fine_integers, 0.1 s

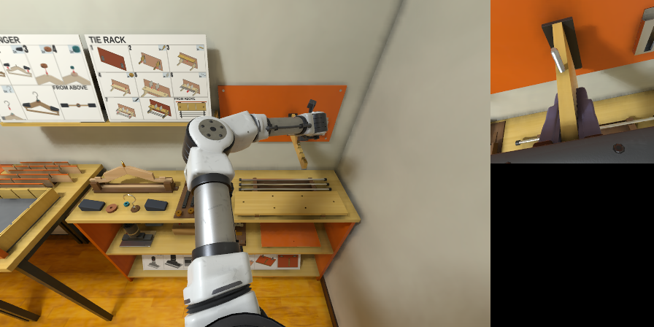R 968 -214 326, 82 0 -57, 0 -100 1, 12. Base. Head 0 39. Camera 256 0 730, 78 0 -63, 0 -100 0
96784,-21437,32641,27834,74,14459,1186,0,0,0,2,6822

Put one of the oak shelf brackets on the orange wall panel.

96781,-26436,35836,27785,58,14529,14,15,28,2,-2,6822
